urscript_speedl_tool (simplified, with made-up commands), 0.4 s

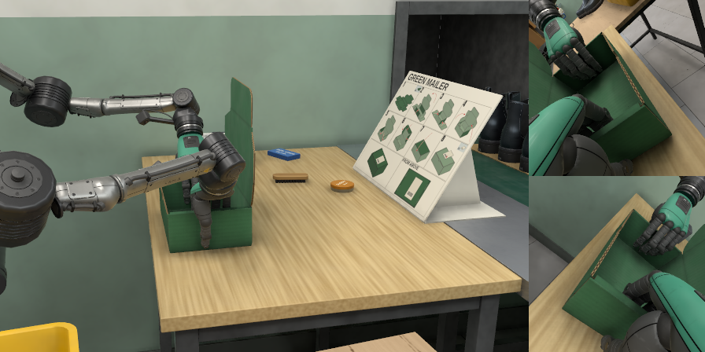R -113 433 1049, -3 100 9, -25 -9 96, 22, tips 15 29 124, 20 65 125, 3 65 126, -12 64 122, -28 65 109. L -167 430 1272, 2 100 -8, -23 8 97, 21, tips 15 -29 125, 21 -65 125, 4 -65 125, -12 -65 122, -27 -66 110. Base. Camera 1211, 0 29 96, 100 0 0

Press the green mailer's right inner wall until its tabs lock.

right: speedl(in_tool([0.000, 0.000, 0.000, 0.00, 0.00, 0.00]), a=5)
right: rq_move(173)
right: set_thumb([0.000, 0.000, 0.000])
right: set_index([0.000, -0.003, 0.001])
right: set_middle([0.000, 0.000, 0.000])
right: set_ring([0.000, 0.008, 0.000])
right: set_little([0.000, 0.010, 0.000])
left: speedl(in_tool([0.000, 0.000, 0.000, 0.00, 0.00, 0.00]), a=5)
left: rq_move(171)
left: set_thumb([0.000, 0.000, 0.000])
left: set_index([0.000, 0.003, 0.000])
left: set_middle([0.000, 0.003, 0.000])
left: set_ring([0.000, 0.000, 0.000])
left: set_little([0.000, -0.003, 0.000])
set_base([0.000, 0.000, 0.000])
